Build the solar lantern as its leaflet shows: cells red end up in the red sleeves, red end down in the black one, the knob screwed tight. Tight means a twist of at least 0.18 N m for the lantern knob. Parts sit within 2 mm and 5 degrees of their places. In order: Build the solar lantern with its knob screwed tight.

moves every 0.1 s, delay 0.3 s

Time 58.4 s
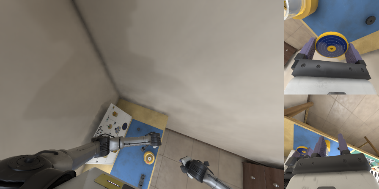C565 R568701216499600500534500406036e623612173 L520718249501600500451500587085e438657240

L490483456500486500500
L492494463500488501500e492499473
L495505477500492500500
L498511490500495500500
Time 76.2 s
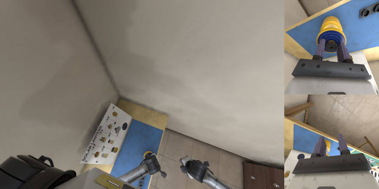C565 R568701216499600500534500406036e623612173 L513713221500600500427500431037e440650191

hold
hold
hold
hold
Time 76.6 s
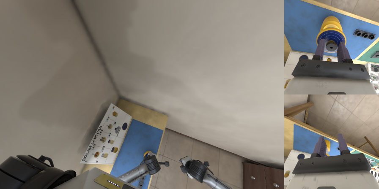C565 R568701216499600500534500406036e623612173 L513713221500600500471500404031e439651191

hold
L500501500500523500500
L501501500500546500500e486513533
L500502500500557499500
L500503500500558499500e487512545
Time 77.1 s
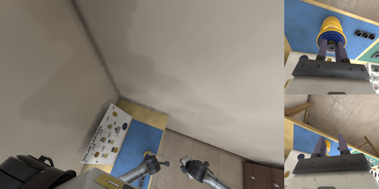C565 R568701216499600500534500406036e623612173 L513713221500600500471500404027e439651191

L501503500500558500500
L500503500500558500500e494508547
L500503500500558499500
L500503500500559499500
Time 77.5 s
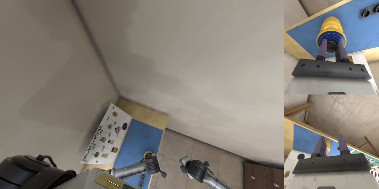C565 R568701216499600500534500406036e623612173 L514713221500600500415500447027e434656206

L501503500500559500500
L500503500500558500500e505499546
L500503500500558499500
L500503500500558499500
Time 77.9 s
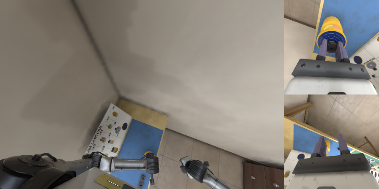C565 R568702216499600500534500406036e623612173 L514714221500600500407500537027e433658229

L500503500500559500500
L500503500500559500500e516491541
L500503500500558500500
L500502500500558500500
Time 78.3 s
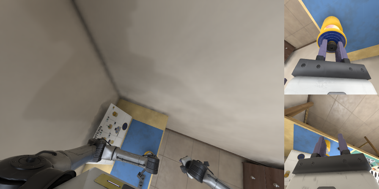C565 R568702216499600500534500406036e623612173 L514714221500600500455500589027e435657242

L500502500500558500500
L501502500500558500500e524483534
L500502500500558500500
L500502500500558500500
